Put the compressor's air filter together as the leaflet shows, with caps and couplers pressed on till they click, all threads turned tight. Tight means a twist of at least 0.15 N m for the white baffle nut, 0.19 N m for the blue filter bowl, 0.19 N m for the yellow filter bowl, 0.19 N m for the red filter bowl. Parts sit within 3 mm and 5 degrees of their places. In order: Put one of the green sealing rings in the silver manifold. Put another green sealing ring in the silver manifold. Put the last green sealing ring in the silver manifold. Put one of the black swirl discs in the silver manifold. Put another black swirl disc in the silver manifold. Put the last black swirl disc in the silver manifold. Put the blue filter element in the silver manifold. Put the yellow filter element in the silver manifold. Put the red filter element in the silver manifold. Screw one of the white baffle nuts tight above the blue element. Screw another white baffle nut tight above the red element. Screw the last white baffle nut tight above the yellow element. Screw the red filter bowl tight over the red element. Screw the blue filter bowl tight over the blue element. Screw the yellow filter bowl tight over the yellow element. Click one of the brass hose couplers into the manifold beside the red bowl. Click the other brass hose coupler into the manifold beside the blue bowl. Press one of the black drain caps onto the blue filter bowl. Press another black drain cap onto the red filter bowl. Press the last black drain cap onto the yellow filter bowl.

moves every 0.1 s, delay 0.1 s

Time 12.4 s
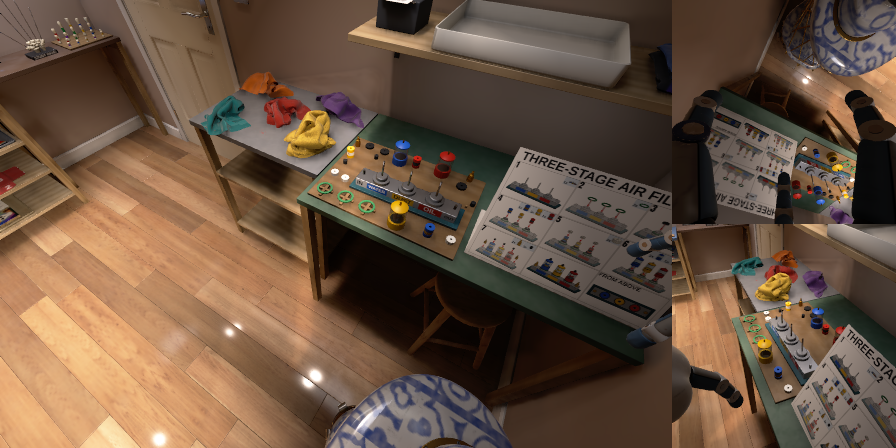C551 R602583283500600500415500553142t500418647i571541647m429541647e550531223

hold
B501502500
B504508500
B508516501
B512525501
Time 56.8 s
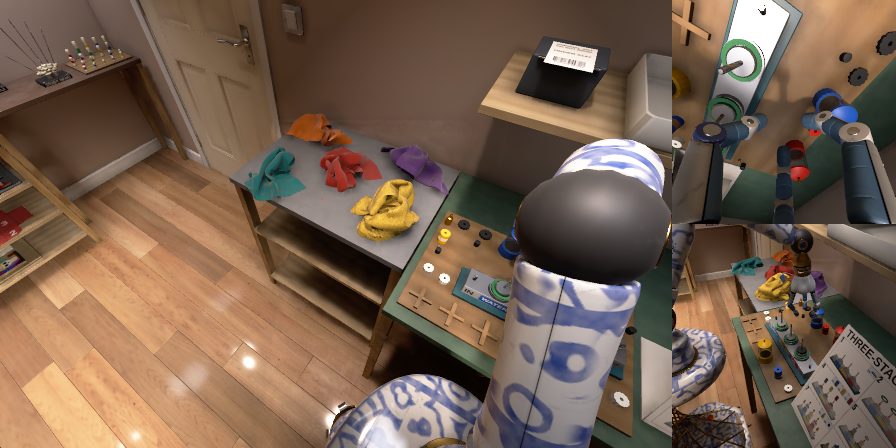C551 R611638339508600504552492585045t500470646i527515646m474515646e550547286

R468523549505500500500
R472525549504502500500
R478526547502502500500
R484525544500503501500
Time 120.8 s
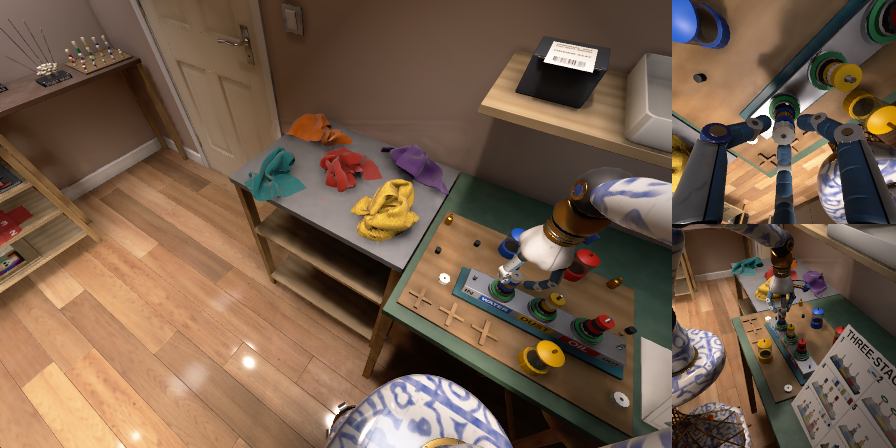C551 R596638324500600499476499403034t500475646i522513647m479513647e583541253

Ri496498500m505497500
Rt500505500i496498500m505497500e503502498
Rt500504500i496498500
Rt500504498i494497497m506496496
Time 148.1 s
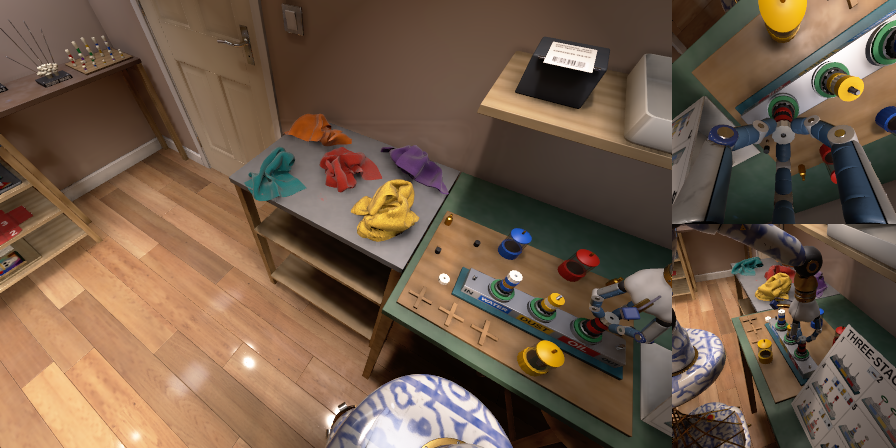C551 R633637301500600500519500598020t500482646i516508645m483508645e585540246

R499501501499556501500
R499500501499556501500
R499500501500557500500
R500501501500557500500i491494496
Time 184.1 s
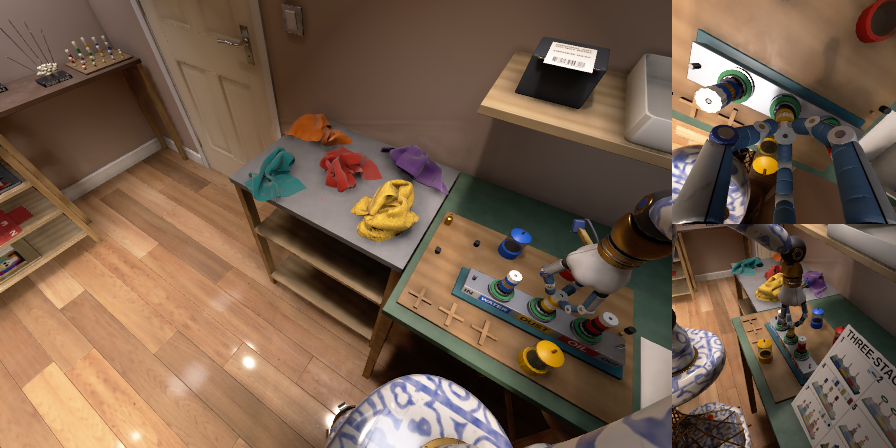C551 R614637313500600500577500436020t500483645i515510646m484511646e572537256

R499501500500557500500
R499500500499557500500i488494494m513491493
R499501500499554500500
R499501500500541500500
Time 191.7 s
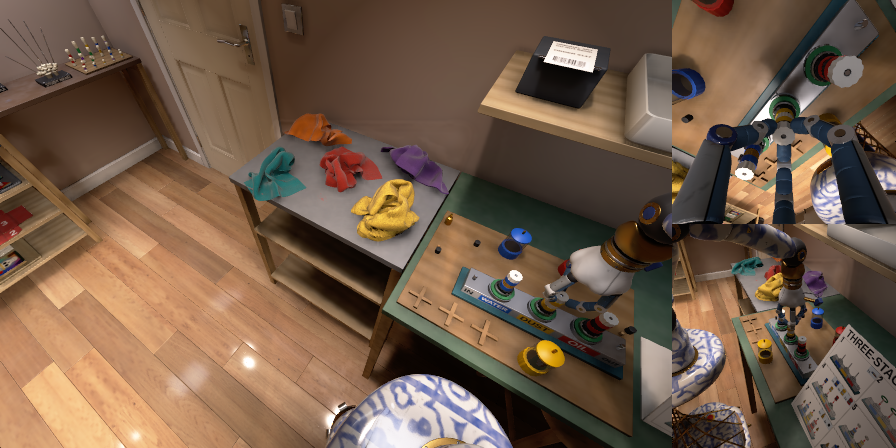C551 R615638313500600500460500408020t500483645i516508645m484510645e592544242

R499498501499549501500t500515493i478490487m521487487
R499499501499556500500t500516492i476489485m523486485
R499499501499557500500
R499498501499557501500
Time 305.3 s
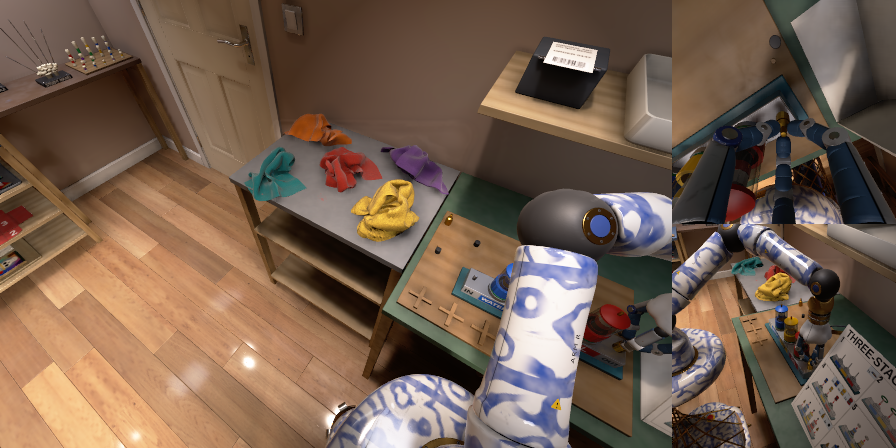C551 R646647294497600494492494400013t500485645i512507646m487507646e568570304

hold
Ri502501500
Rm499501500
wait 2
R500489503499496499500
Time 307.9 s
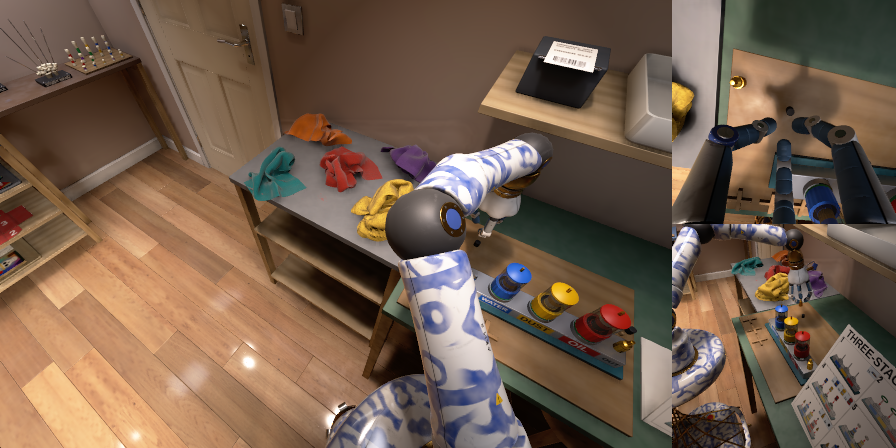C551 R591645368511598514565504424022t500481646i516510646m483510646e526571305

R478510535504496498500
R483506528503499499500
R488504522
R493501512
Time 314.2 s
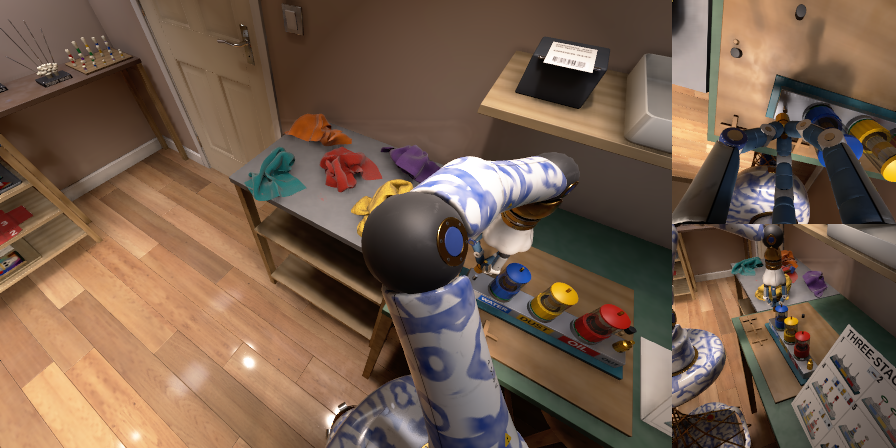C551 R582639333501600499571498430003t500491645i508505646m492505645e516557289

R501511499
R500509499i485492490m515493491
R500507500
R500507500
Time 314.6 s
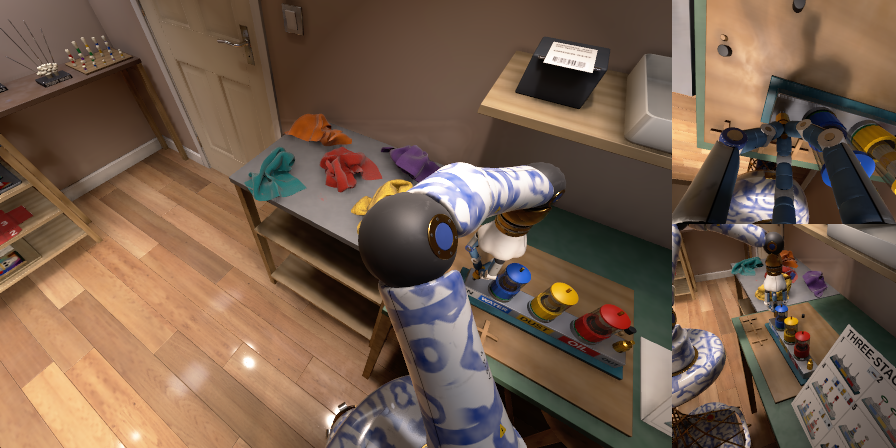C551 R582644333503600497571496430003t500491645i508505646m492505645e516559291

R500507500
R500504500
hold
hold
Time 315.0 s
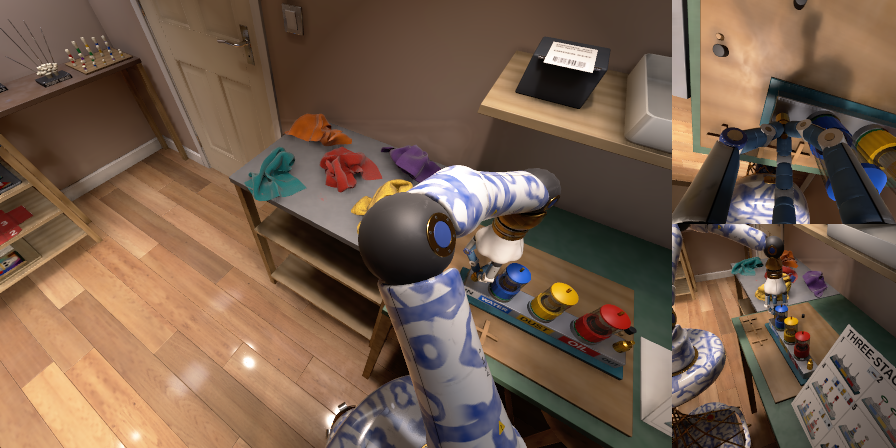C551 R582647333503600497571496430003t500491645i508505646m492505645e516560292

R501504500
R501508500
R500509500
R500511500
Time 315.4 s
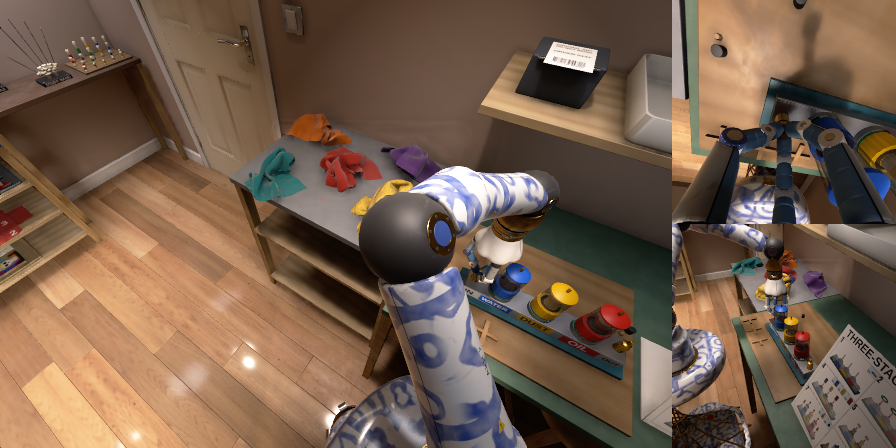C551 R583648333503600497571496430003t500491645i508505646m491505645e517561293

R500513500m514491491
R500514500
hold
hold
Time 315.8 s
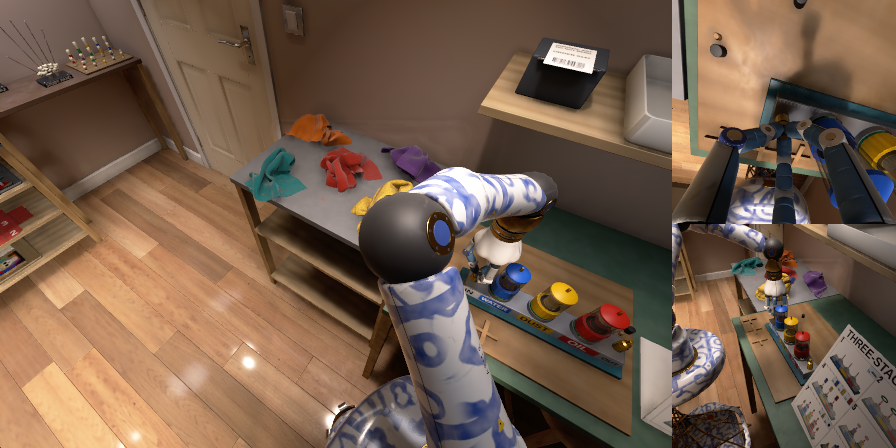C551 R583649334503600497571496430003t500491645i508505645m491505645e517561294

R500509500e498506503
R500504500
R500500500
R501497499
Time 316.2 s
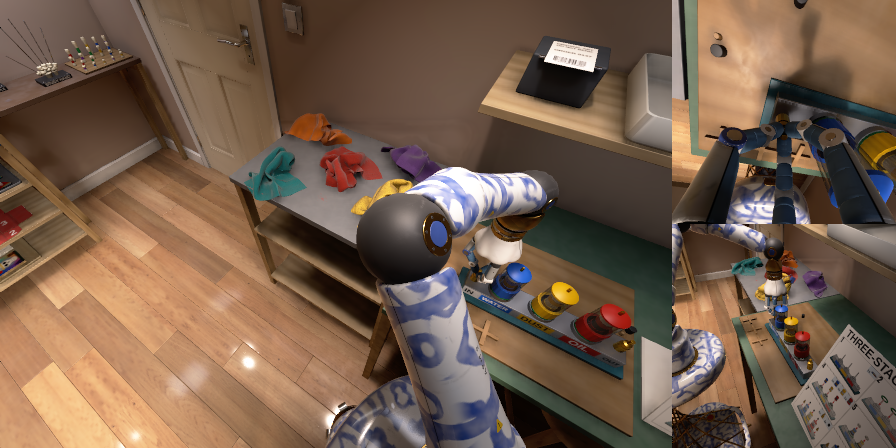C551 R582648333503600497571496430003t500491645i508505645m491505645e516561293

R501496499
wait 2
Rt500509495i489494493m511494493
Rt500503499i496498498m504498498
Rt500499500i501500500m499500500
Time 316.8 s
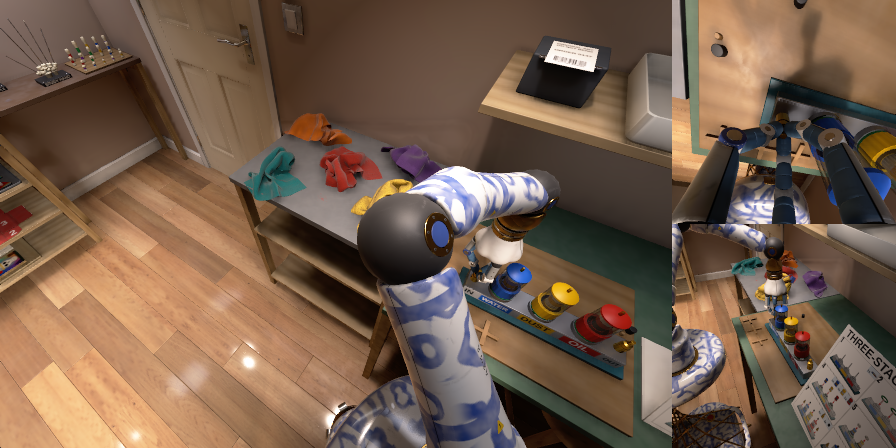C551 R582648333503600497571496430003t500490646i508504646m491505646e516561292

Rt500499500i501501500m499501500
R500499500t500499499i502501500m498501500
Rt500499499i502502500m498501500
Rt500495499i506503500m495503500
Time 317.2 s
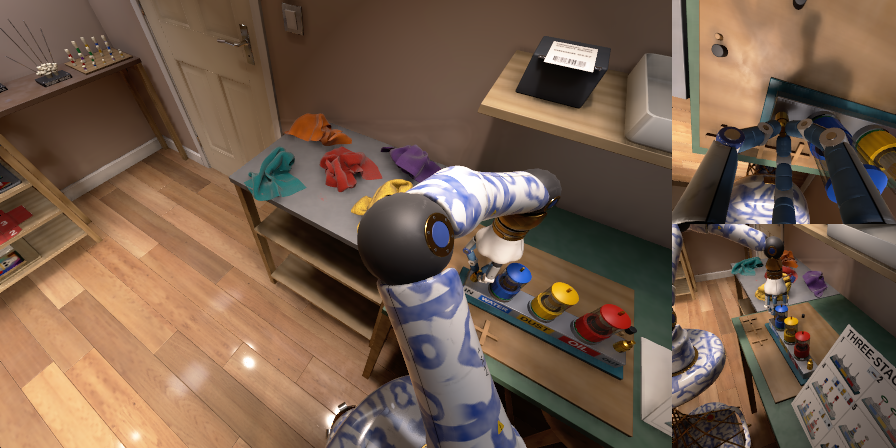C551 R583647333503600497571496430008t500487646i509505646m490506646e516561292

Rt500494500i506504500m495503500
Rt500495501i505503501
Rm497502501
hold
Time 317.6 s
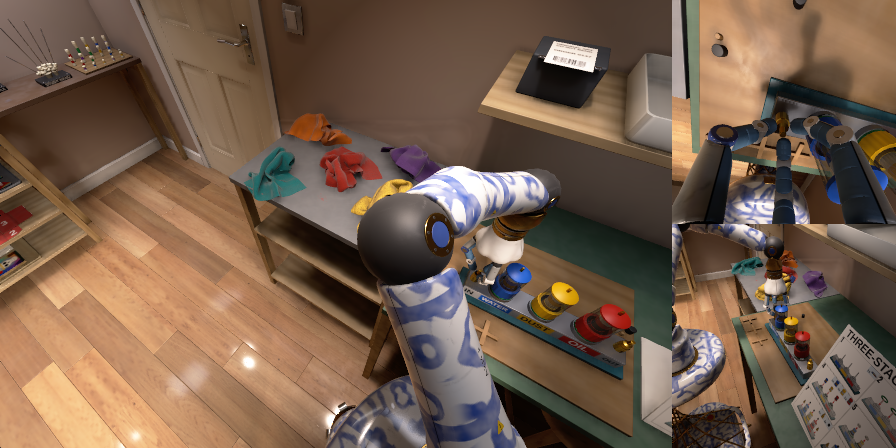C551 R582647333503600497571496430020t500481646i516509646m485509646e516561292

hold
R505491502497499499500
R510483506494497499500t500498500i503502500m498502500
R513489516495498501500
R514499525498499501500t500498500m498501500
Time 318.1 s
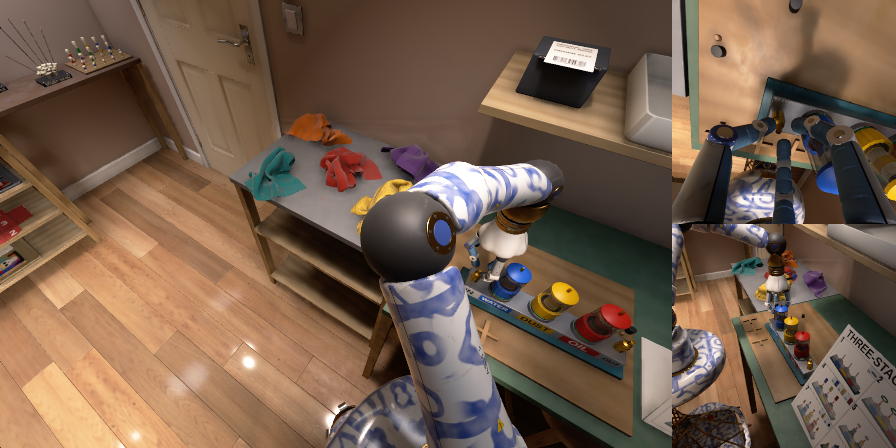C551 R585643334504600493572492431022t500481646i516509647m483510647e518561294

R515509533502498501500
R515515537504498502500
R514519540505498502500e523522522
R513521539505498501500e521524520
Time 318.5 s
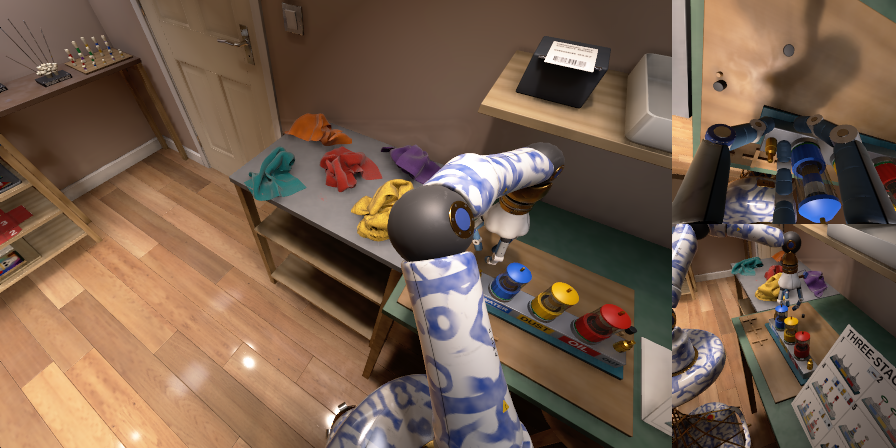C551 R591646348502600493574494433027t500479646i519511647m482511647e527568303

R511519534505499501500e520520516
R509515527505500502500e517515511
R505508515
hold
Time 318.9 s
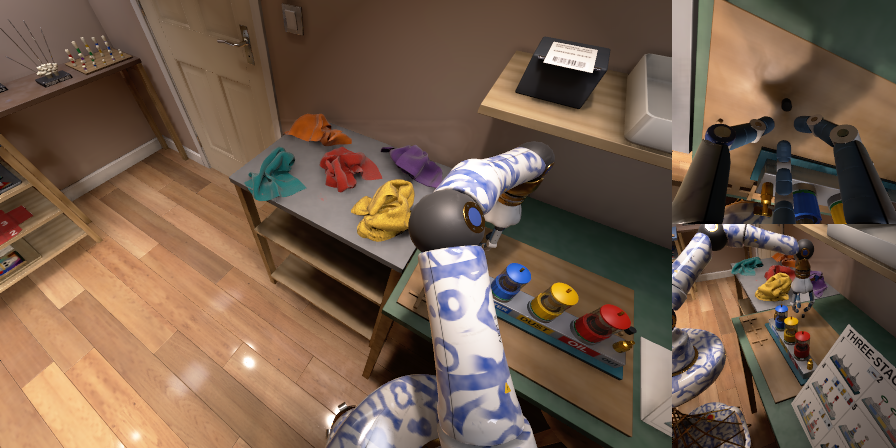C551 R596654363500600498575499434027t500479646i519511647m481511647e536578310

hold
R500500500
hold
hold
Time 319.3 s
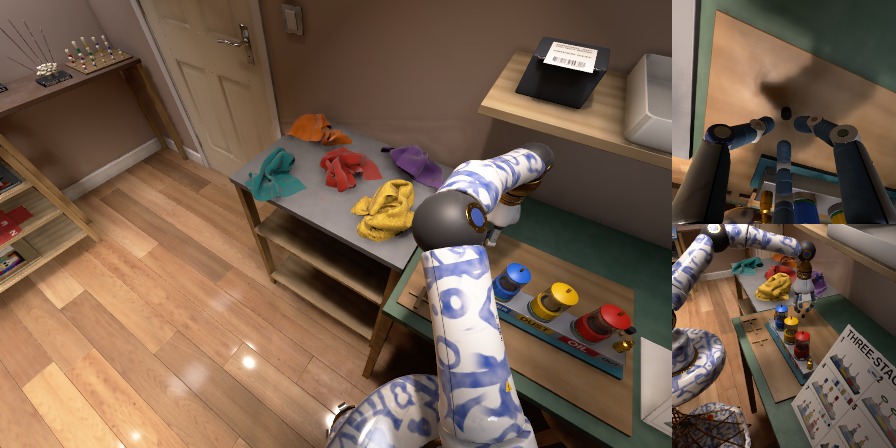C551 R596654364500600500575500434027t500479646i519511647m481511647e537578311

R501508502
R503517504
R504519504
R503515503
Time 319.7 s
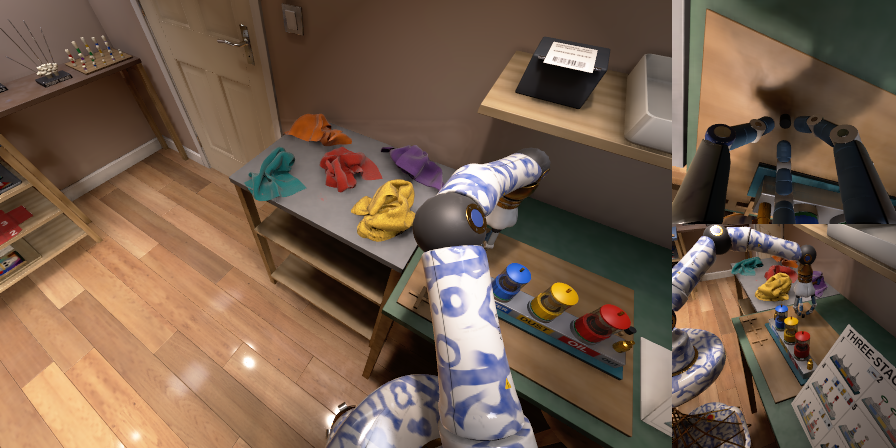C551 R597659365500600500575500434027t500479646i519511647m481511647e538580312

R501509502
R500504501
hold
hold
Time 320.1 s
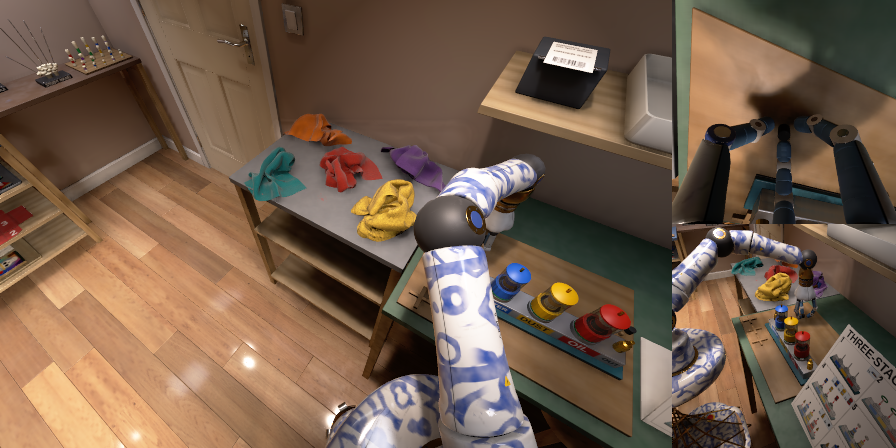C551 R597663366500600500575500434027t500479646i519511647m481511647e539582313

Rt500502500i498498500m503499500
Rt500508500i493496500m504498500
Rt500505500i496497500m504497500
Rt500505500i495497500m505497500
Rt500504500i495498500m505497500
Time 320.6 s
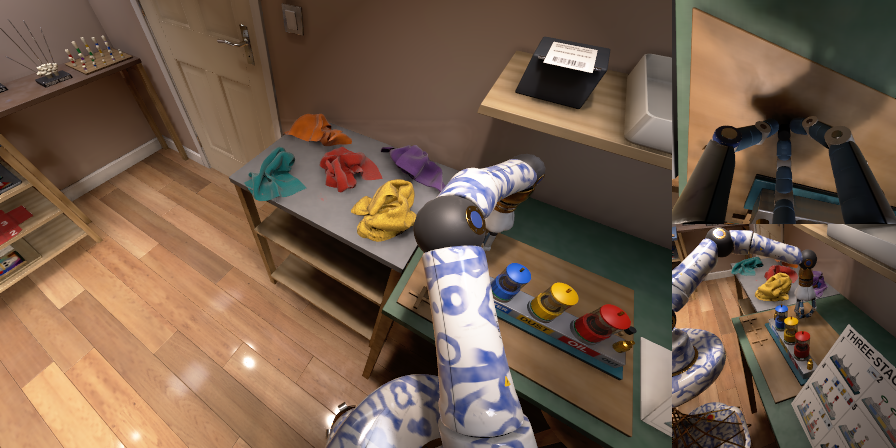C551 R597663366500600500575500434017t500484646i514508647m485509647e539582313

Rt500501500i499500500m501499500
Rt500503498i495497497m505497497
Rt500507496i490494494m510495494
Rt500509496i488493493m512493493
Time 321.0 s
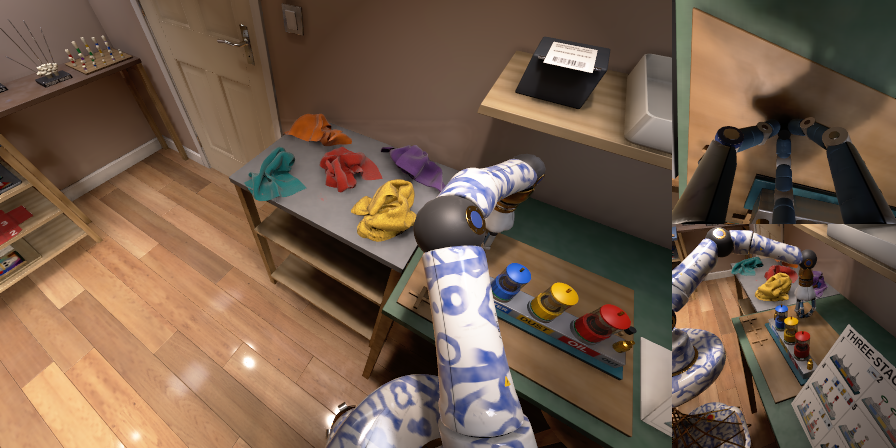C551 R597663366500600500575500434011t500486646i512507646m488507646e539582313

Rm511494494
Rt500508496
hold
hold
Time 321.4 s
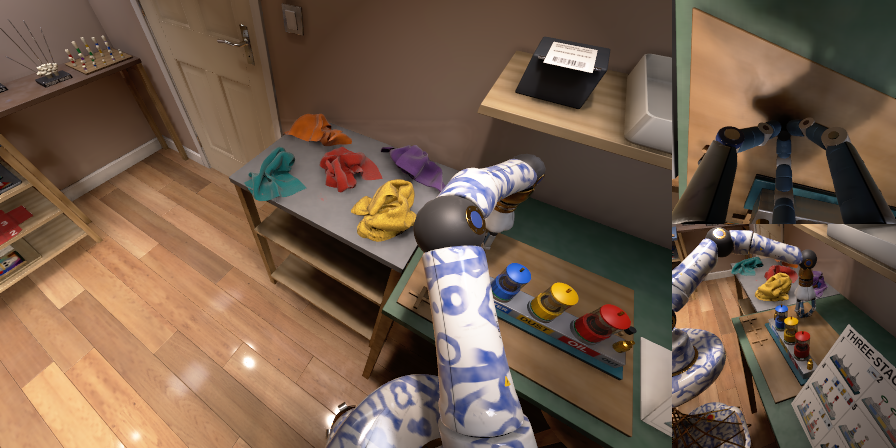C551 R597663366500600500575500434009t500488646i511506646m488507646e539582313

R500495499
R500489498
R499480490502500499500
R499471479503500498500
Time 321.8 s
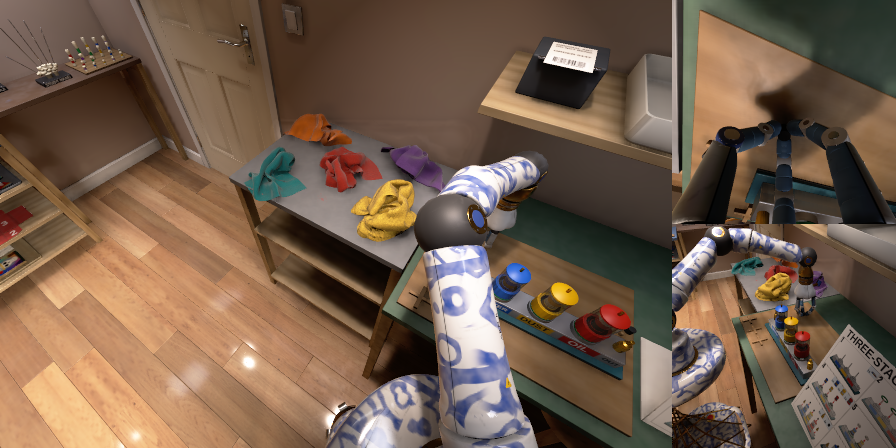C551 R597659365500600500575500434009t500488645i511506646m488507646e539581312

R497462469502499499500e482468479
R497457464501499499500e482466475
R497454459500499500500e484464471
R497454455499498500500e488465469
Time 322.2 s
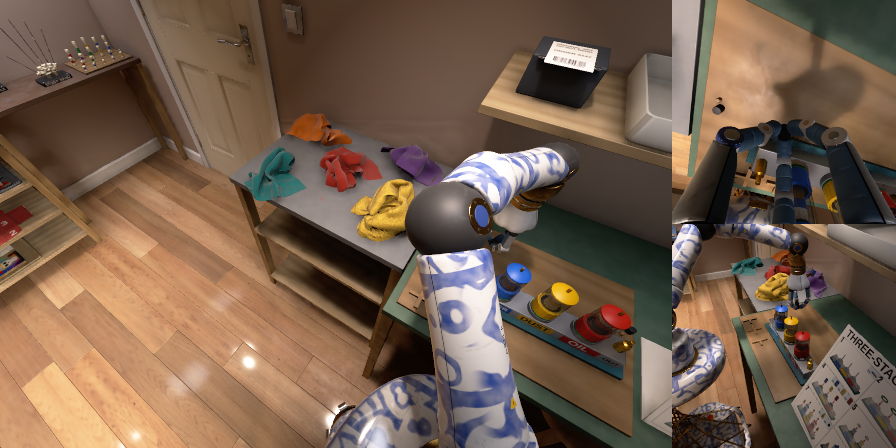C551 R596643351502600505576502435009t500488645i511506646m488507646e532567303

R498457455498498501500e491469469
R498462457497498501500
R499470462496498501500
R500478469496499500500
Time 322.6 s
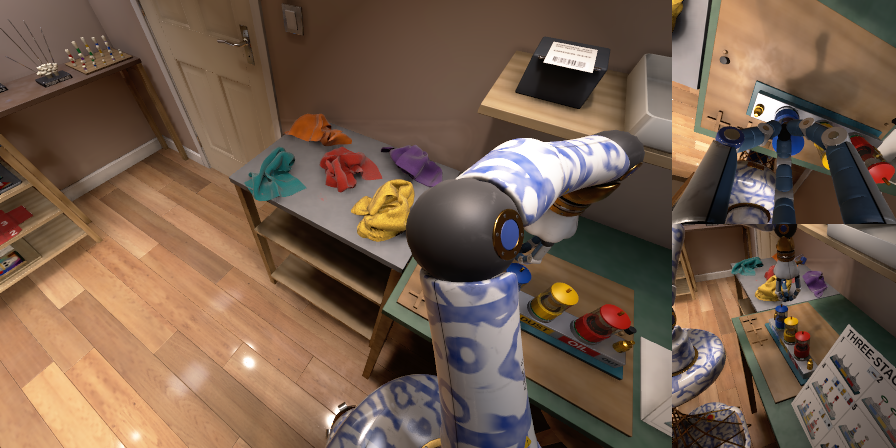C551 R595626332500600503578502437009t500488645i511506646m488507646e527553289

R500488482497499500500
hold
hold
hold
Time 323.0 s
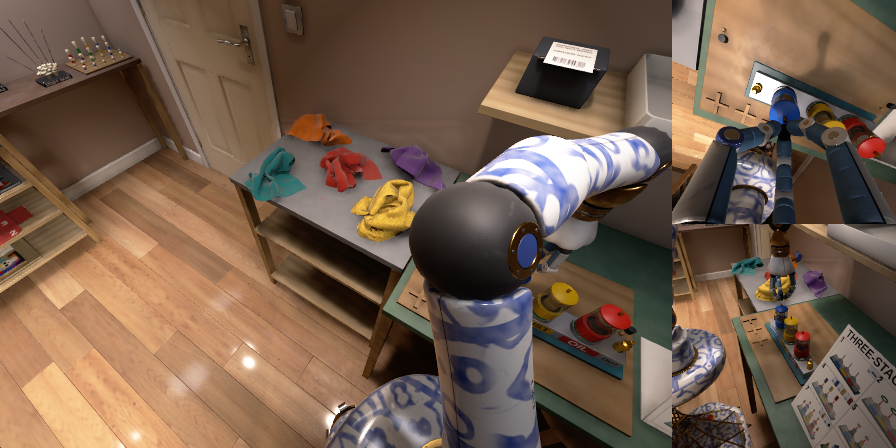C551 R595622325500600500579500438009t500488645i511506646m488507646e526549283

hold
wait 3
Ri489495494m510493494
hold
R500504498
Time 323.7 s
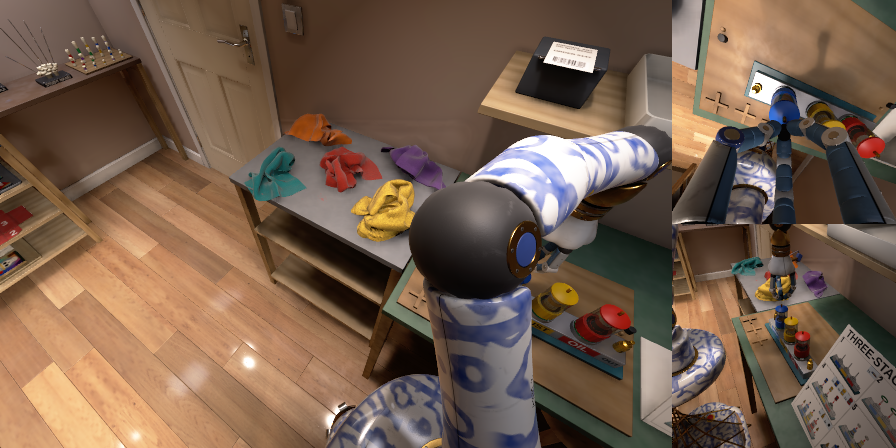C551 R595622325500600500578500438009t500488645i511506646m488507646e526549284

R501509497
R501510498
R500508500
R500507500
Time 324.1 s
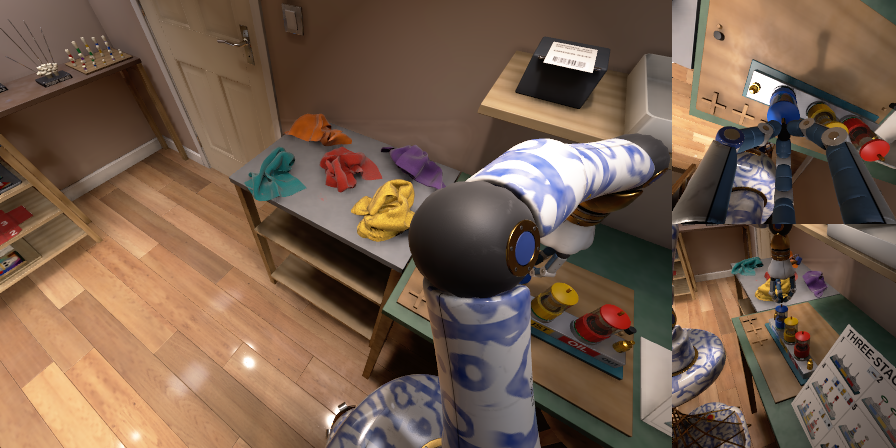C551 R596625324500600500578500438009t500488646i511506646m488506646e526549284

R500507500
R500506500
R500506500
hold
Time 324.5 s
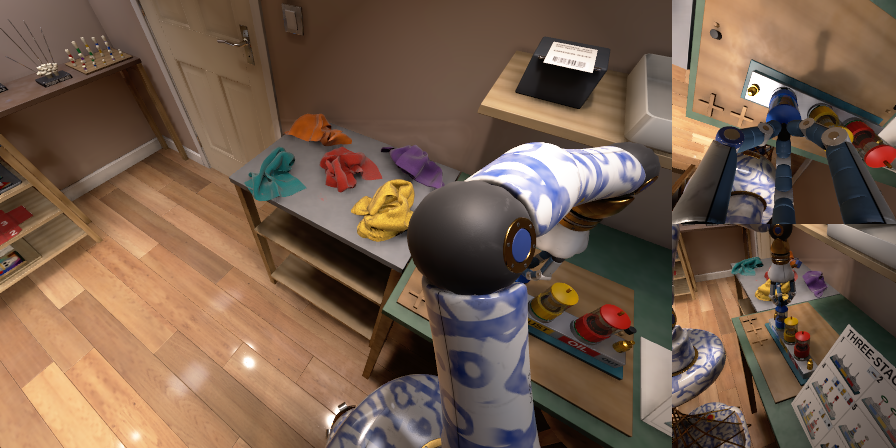C551 R595628325500600500579500438009t500488645i511506646m488506646e526550285

hold
R500500499
hold
Rt500506497i492496496m509495495
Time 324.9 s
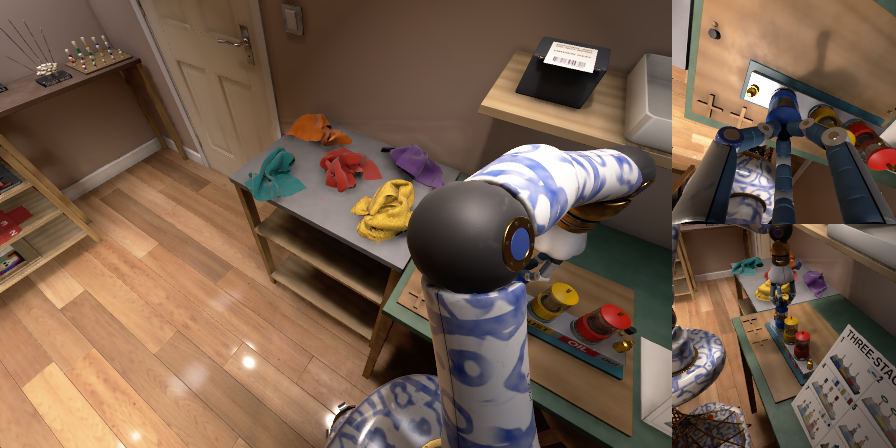C551 R595629325500600500578500438009t500488646i511506646m488506646e526550285

Rt500502499i497499499m503498499
Rt500499500i500501500m499500500
Rt500499500i501501500m499501500
Rt500499500i501501500m498501500
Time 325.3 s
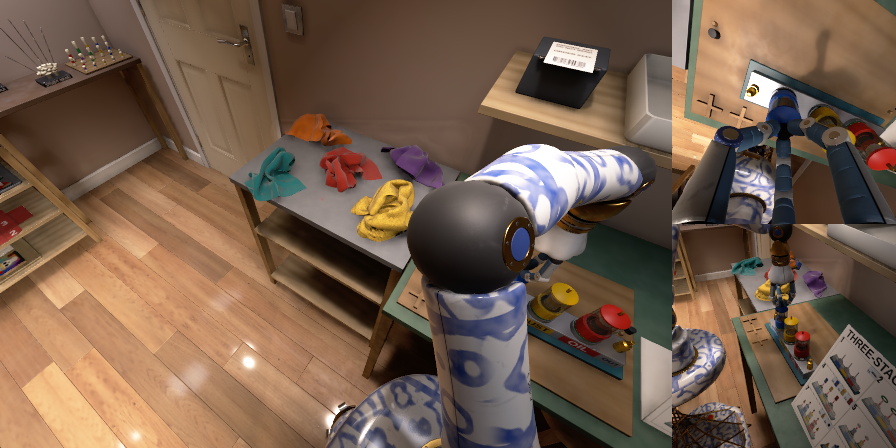C551 R595629325500600500578500438012t500486646i512507646m487507646e526550285

Rt500498500i502501500m498501500
Rt500497500i502502500m498501500
hold
Rt500498500i502501500m498501500
